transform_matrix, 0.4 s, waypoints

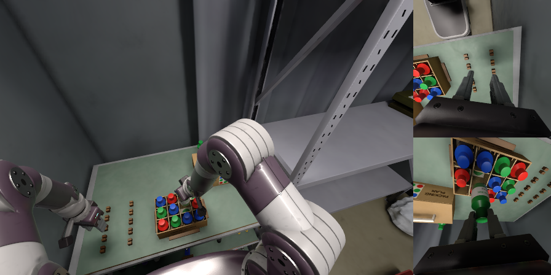R 407 -22 225, 45 22 -86, -44 90 0, 26. L 356 310 202, 1 0 -100, 33 95 0, 38. Base. Camera 21 -20 882, 70 -18 -69, -25 -97 0
right matrix: -0.776 -0.437 0.454 0.407 -0.377 0.900 0.221 -0.022 -0.505 0.000 -0.863 0.225; gripper: 0.026
left matrix: -0.945 0.327 0.009 0.356 0.327 0.945 0.001 0.310 -0.008 0.003 -1.000 0.202; gripper: 0.038
base: 0.000 0.000 0.000

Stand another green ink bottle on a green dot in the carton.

right matrix: -0.777 -0.439 0.451 0.405 -0.379 0.899 0.222 -0.021 -0.502 0.002 -0.865 0.196; gripper: 0.021
left matrix: -0.945 0.327 0.009 0.357 0.327 0.945 0.001 0.310 -0.008 0.004 -1.000 0.202
